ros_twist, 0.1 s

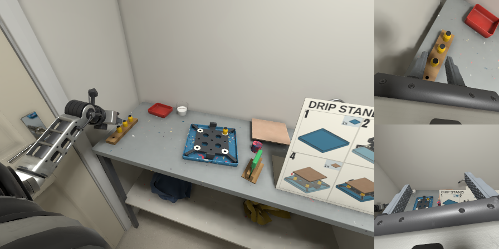R 397 -179 585, 86 48 -19, 49 -87 0, 110. L 411 614 85, 62 35 -70, 49 -87 0, 37. Base. Head 33 38. Camera 112 47 501, 66 43 -61, 55 -84 0

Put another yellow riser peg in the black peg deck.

right_twist: {linear: {x: 0.000, y: 0.000, z: 0.000}, angular: {x: 0.00, y: 0.00, z: 0.00}}
right_gripper: {position: 0.110}
left_twist: {linear: {x: 0.029, y: 0.012, z: -0.089}, angular: {x: 0.00, y: 0.00, z: 0.00}}
left_gripper: {position: 0.037}
cmd_vel: {linear: {x: 0.000, y: 0.000}, angular: {z: 0.00}}
head: {pan: 0.00, tilt: 0.00}
